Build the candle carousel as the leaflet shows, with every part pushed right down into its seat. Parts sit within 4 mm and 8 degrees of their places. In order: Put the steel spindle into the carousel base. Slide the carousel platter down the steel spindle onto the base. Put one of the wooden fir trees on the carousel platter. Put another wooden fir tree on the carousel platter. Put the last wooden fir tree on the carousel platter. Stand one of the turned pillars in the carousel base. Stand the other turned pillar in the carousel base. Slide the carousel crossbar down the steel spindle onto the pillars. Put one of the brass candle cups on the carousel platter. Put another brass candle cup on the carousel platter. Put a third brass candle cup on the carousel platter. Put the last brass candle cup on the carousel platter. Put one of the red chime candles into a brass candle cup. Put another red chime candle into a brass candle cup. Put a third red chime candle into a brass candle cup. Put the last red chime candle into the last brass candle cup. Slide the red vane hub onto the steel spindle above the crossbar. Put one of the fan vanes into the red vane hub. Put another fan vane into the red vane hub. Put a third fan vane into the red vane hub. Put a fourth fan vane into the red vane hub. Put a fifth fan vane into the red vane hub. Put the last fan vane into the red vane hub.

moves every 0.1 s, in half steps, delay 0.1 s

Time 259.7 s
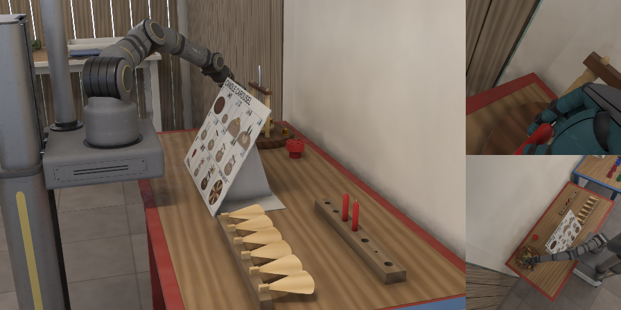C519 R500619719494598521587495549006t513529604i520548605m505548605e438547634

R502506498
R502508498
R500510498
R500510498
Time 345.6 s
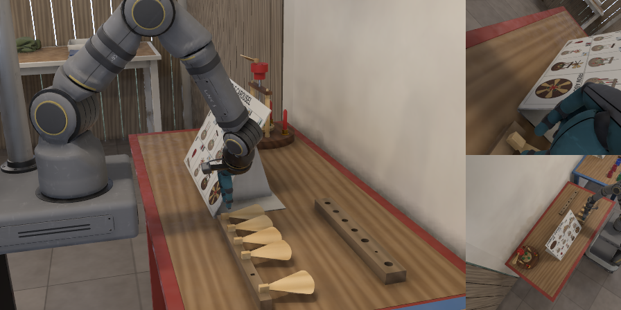C519 R494627531500600500476500597011t512523605i513555605m506537562e464515490

R499510506
R498520512
R498526516t500503500i500497500
R498534514t501504499i501496499
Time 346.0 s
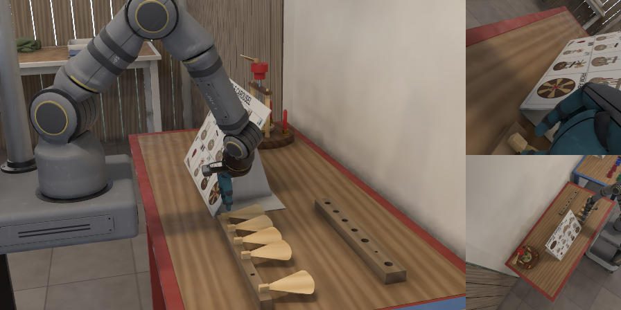C519 R494630533500600500475500597010t512523605i513555605m506537562e466517490

R499538508t500502500i500498500e523526507
R501532504t500503499i500497499e519522505
R502522502t501506499i501494499m500499498
R500510500t500501500i500499500m500499500
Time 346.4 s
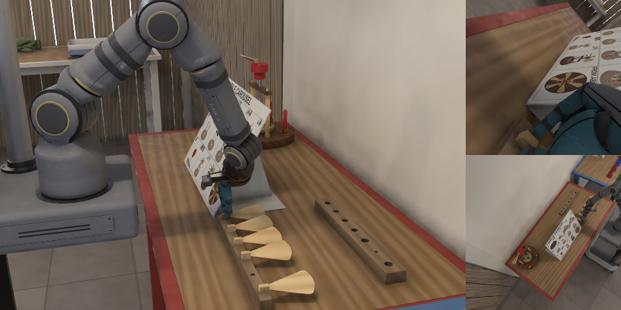C519 R494635534500600500475500597005t513526604i513552605m506537562e469520491

Rt500503499i500497499
Rt499497501i499504501
Rt500500501i500500501
Rt500499500i500501500
